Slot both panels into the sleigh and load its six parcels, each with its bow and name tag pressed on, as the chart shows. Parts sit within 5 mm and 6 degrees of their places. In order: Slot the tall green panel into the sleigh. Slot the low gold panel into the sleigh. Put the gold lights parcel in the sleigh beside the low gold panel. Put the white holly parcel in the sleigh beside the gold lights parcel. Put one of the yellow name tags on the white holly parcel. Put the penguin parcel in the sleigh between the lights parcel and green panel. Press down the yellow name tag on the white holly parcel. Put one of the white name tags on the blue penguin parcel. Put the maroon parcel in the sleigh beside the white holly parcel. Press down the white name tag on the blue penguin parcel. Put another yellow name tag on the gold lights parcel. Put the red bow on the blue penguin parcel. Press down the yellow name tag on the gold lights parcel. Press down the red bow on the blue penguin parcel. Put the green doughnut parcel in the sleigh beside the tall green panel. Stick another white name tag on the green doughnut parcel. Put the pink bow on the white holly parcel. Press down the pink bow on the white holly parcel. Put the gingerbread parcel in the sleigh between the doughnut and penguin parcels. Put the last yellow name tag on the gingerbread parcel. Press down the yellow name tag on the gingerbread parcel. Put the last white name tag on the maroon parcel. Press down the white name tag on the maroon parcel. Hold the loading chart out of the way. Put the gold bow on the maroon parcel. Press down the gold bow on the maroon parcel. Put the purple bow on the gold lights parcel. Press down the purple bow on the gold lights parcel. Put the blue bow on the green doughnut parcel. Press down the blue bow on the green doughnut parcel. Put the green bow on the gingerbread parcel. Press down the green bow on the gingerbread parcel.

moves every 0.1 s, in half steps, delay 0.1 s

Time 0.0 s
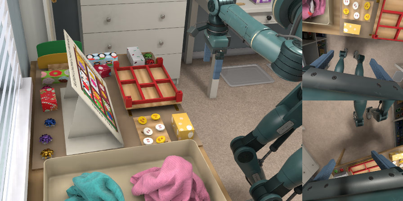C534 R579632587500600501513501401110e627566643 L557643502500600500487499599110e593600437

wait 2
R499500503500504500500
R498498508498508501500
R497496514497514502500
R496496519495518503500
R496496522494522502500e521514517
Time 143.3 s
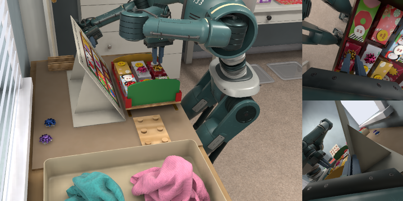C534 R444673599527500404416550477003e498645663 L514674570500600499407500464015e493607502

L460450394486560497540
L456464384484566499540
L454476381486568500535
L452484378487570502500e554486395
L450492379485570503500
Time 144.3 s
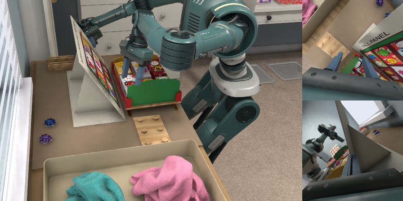C534 R444673599527500404416550477003e498645663 L488662507480597484435499576060e523601448

L418518403494548509500e568516458
L411522411496540508500
L403528419497530507500
L398538430498522504500
L393544440498512504500
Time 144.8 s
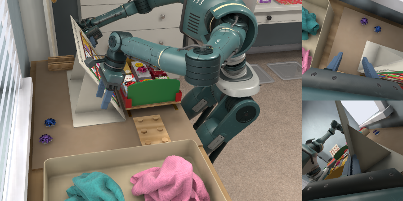C534 R444673599527500404416550477003e498645663 L464668482469594490468500595060e538607438

L390546454499504503500
L387548467
L385550478e418522557
L386552497e415524571
L390552513
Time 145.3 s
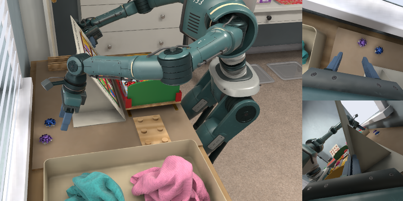C534 R444673599527500404416550477003e498645663 L434681470468594491472500596060e522612448

L415542528
L442528533
L472514522
L490506510
hold
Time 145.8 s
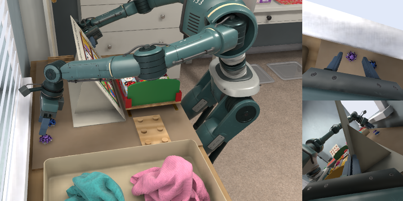C534 R444673599527500404416550477003e498645663 L417689475468594491472500596060e506619465

hold
L498524501
L498548501
L501552502500502500500
L500542500
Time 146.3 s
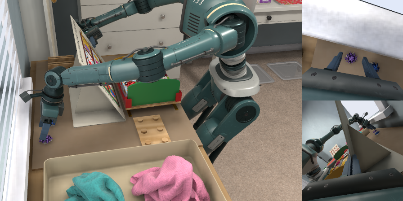C534 R444673599527500404416550477003e498645663 L417696476467594490472500596060e505622467

L500532500
L500522500
L500514500
L500506500500500500477
hold
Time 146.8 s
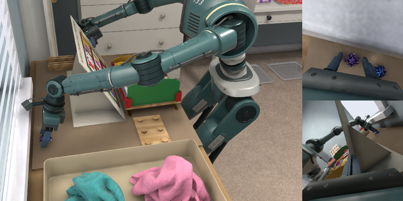C534 R444673599527500404416550477003e498645663 L417703475467594491473500596060e505627469

hold
hold
hold
hold
L502498499
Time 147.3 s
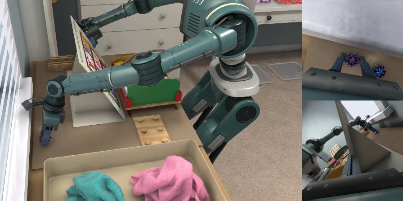C534 R444673599527500404416550477003e498645663 L417703476467594491473500596046e505627469

L507476495
L515448490
L540434470
L566436452
L588446448
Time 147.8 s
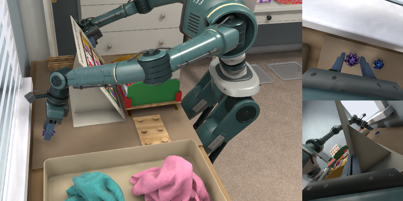C534 R444673599527500404416550477003e498645663 L424692471467594490473500596046e510621460

L601456459
L608460484
L610460514
L607460538e567480463
L601462554e553482475
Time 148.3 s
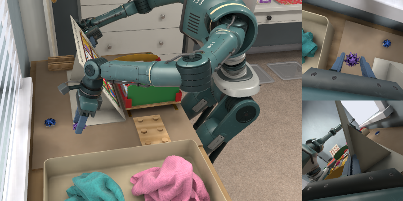C534 R444673599527500404416550477003e498645663 L453679467467594490473500596046e534612440

L592466570500496500500e534486486
L583468581499494498500
L571470595501490497500
L556478605502484499500
L543484614500480500500
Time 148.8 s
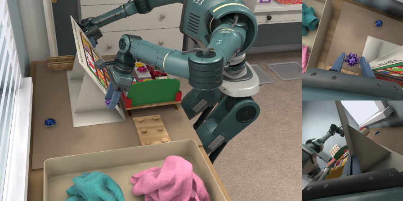C534 R444673599527500404416550477003e498645663 L475670490467594488466500594046e540608437

L531488615500478500500e399482565
L520492620502476499500e391480585
L512494623502474499500
L506498620500474500500
L500500619500472500500
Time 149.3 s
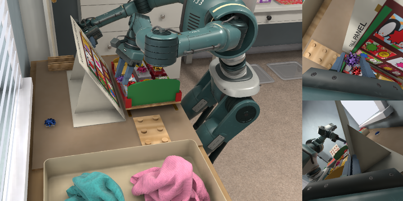C534 R444673599527500404416550477003e498645663 L481667523471594481446500584046e513604457

L498502620501470502500
L498506623501470502500
L499512618503472501500
L499516610502472499500
L500524585500474500500
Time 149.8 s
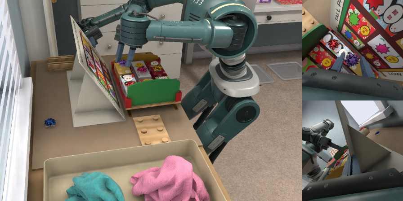C534 R444673599527500404416550477003e498645663 L480669556478594474424501565046e494607493

L500528553501482502500
L498518526501492502500
L497506507501498502500
hold
hold
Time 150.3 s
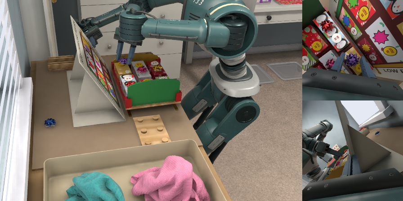C534 R444673599527500404416550477003e498645663 L479674566481594471417500556046e492611508

L499516498
L497530499
L497532499
L499526498500498500500
L500520500
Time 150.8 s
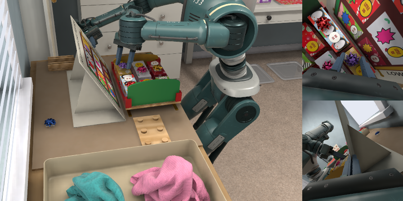C534 R444673599527500404416550477003e498645663 L479680566481594471417500556046e492613508

L500514500
L500508500
L500504500500500500510
L500502500500500500509
hold
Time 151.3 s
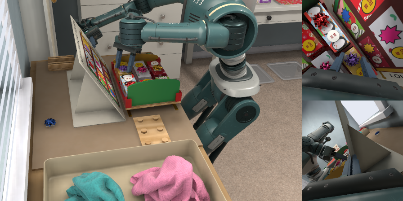C534 R444673599527500404416550477003e498645663 L479683566481594471417500555054e492615508

hold
L500498500503500498500
L501484502516500489500
L503472505530500479500
L505476507536500475500
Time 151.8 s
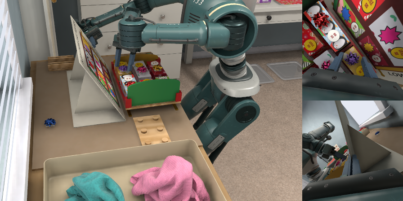C534 R444673599527500404416550477003e498645663 L479680566487597480417500555055e492615505

L505486507536500475460
L502494503521500485460
L501498502507500495465
hold
hold
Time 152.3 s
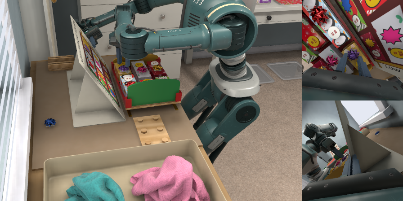C534 R444673599527500404416550477003e498645663 L480677567500600500417500555026e494619494

hold
hold
L500506500
L500512500
L500514500
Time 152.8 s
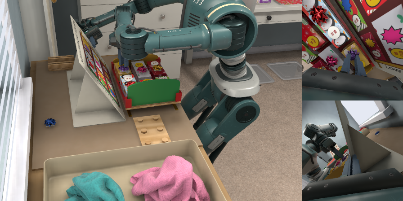C534 R444673599527500404416550477003e498645663 L480678567500600500417500555014e494619494

L500512500
hold
hold
L500478490502496499500
L502448474505486497500
L503430444513466494500
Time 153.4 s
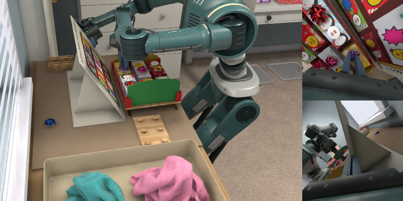C534 R444673599527500404416550477003e498645663 L480678566500600500416500554014e494619493

L506434413518448490540
L505450392523436491540
L506468382527428493540e587502352
L502482377529426497535e611506358
L498488375530426501500
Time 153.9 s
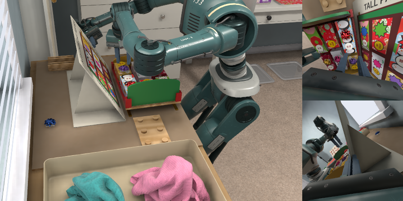C534 R444673599527500404416550477003e498645663 L482662542501598521400499507034e508616462

L493496374528426505500
L484498375526428509500
L473504373522434511500
L459510375518440512500
L441516383514448513500
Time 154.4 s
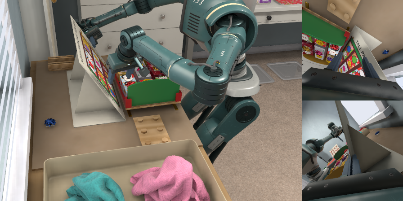C534 R444673599527500404416550477003e498645663 L479661507473588538419500441060e548618435

L423524393511458512500
L406534417506474508500
L393540440501488504500e440516515
L385548470e413518526
L381550497
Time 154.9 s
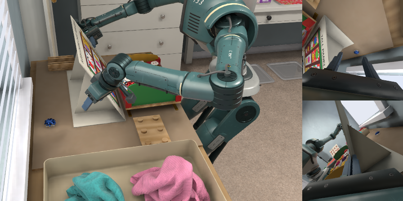C534 R444673599527500404416550477003e498645663 L457668481453582533443501418060e552620434

L387552530
L392554555
L402552573
L412548583
L433538576
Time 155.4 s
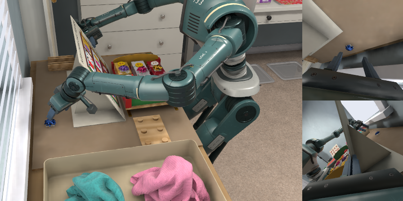C534 R444673599527500404416550477003e498645663 L426683488453582533443501418060e523628449

L457526557
L477512533
hold
hold
hold
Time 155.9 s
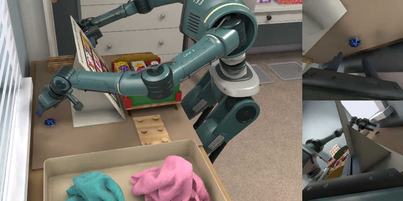C534 R444673599527500404416550477003e498645663 L415689500453582533443500418060e512632460

L499500503
hold
L503514501
L504538499
L504550499
L503546498
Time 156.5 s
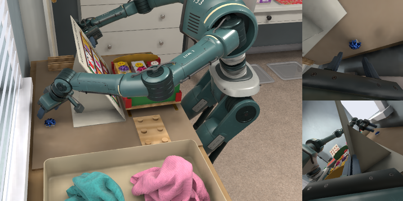C534 R444673599527500404416550477003e498645663 L416693500453582533443500418060e512634461

L502538499
L500526500
L500518500
L500510500
L500504500500500500477
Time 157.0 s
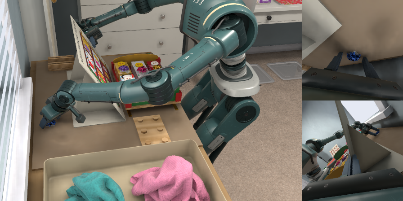C534 R444673599527500404416550477003e498645663 L416702500453582533443500418060e512638463

hold
hold
hold
hold
hold
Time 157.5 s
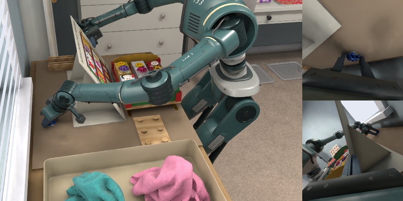C534 R444673599527500404416550477003e498645663 L416702500453582533443500418042e512639463

L501490494500498500495
L504462488
L509438464
L521434432
L535440410
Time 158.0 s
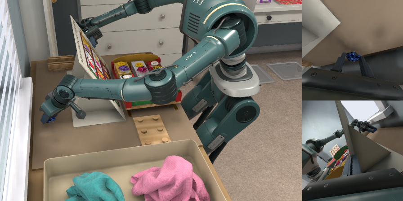C534 R444673599527500404416550477003e498645663 L418693494452582532444499417042e515635459

L547452406502502499500
L565456426
L589452456
L601448488
L608448512
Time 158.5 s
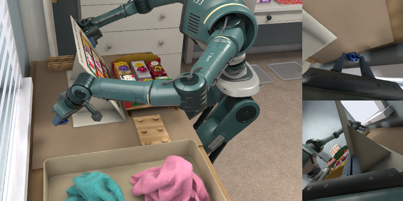C534 R444673599527500404416550477003e498645663 L437679475452582532443500418042e533627442

L609452531502502499500
L608454544502506499500
L605458554501518497500
L605462564501534497500
L603468572502552499500
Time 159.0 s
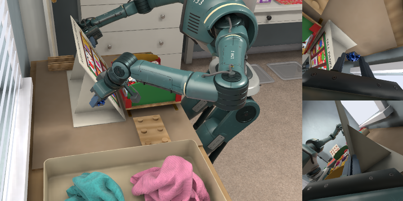C534 R444673599527500404416550477003e498645663 L467666486456582537435500424042e557619433

L604474579502570499500
L597482581502582499500e494492499
L589488579502590499500
L578490575502592499500
L571494568502592499500
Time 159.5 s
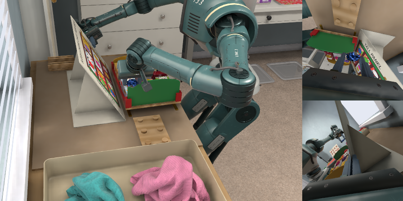C534 R444673599527500404416550477003e498645663 L493660508491582556401500485042e560617432

L563498563502592499500
L557500558502592499500
L555502554502592499500
L551504550500590500500e396512557
L549508546500588500500e399510568
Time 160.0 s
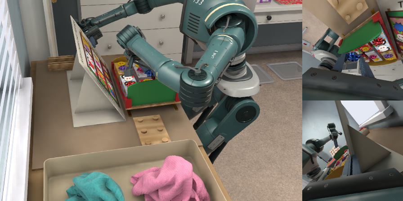C534 R444673599527500404416550477003e498645663 L510660524539582543426500568042e536623440

L545510544500588500500e403512577
L543514541500588500500
L540518540500590500500
L536528538500590500500e422498605
L531540534500586500500e432470608
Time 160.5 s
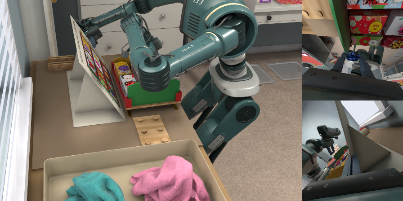C534 R444673599527500404416550477003e498645663 L522664537558582497505500600042e509627462

L523546526500574500500e447456595
L512548514503554501500e470480569
L505538507503534501500
L501518502
L500504500500502500500
